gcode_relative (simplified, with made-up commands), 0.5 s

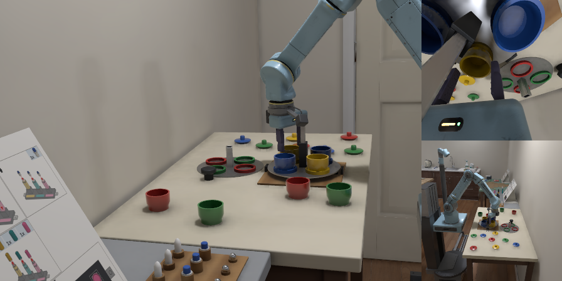R 515 -128 928, 0 0 -100, 57 82 0, 61. Base. Camera 267 1208 1287, 31 -92 -24, -95 -30 -6

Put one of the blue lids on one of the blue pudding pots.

G91 G1 X-22.0 Y-48.7 Z58.0 A0.4 B0.0 C-1.8 S27.3
